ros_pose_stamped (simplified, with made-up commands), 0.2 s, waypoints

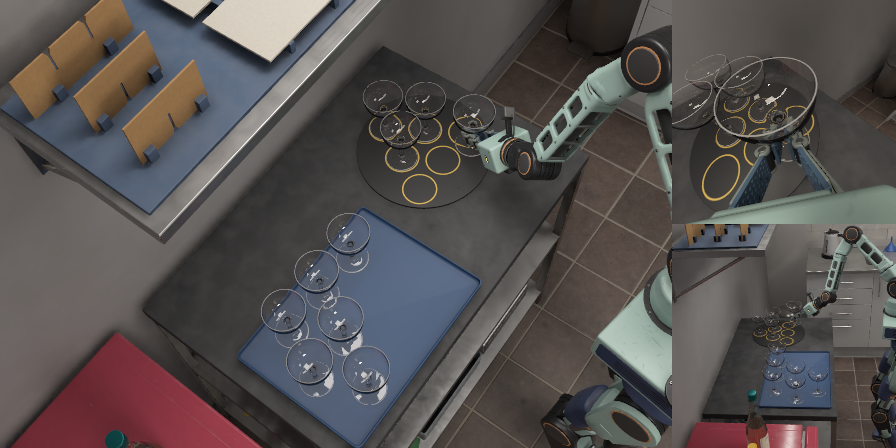R 613 -68 85, 77 -20 -61, -25 -97 0, 8. Camera -47 771 1623, 41 -26 -88, -67 -73 -9
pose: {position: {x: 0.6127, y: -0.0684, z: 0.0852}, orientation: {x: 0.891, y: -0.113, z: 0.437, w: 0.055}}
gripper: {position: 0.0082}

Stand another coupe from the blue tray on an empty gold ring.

pose: {position: {x: 0.6271, y: -0.0922, z: 0.0820}, orientation: {x: 0.889, y: -0.126, z: 0.435, w: 0.061}}
gripper: {position: 0.0056}
